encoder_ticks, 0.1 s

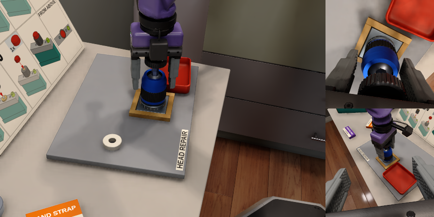R joints 142 74 68 143 98 43 1, 381 -63 310, 43 75 -50, 87 -49 2, 94. L joints 144 -5 14 98 9 -54 139, 510 132 84, 0 0 -100, -96 -29 0, 64. Torso joints 728. Base. Camera 415 803 570, 8 -77 -64, -99 -16 6
3663,2891,2821,3677,3168,2534,2054,94,3690,1986,2207,3165,2151,1437,3632,64,728,0,0,2048

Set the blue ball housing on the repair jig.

3663,2892,2820,3678,3167,2534,2054,94,3678,1989,2210,3168,2136,1454,3635,64,728,0,0,2048
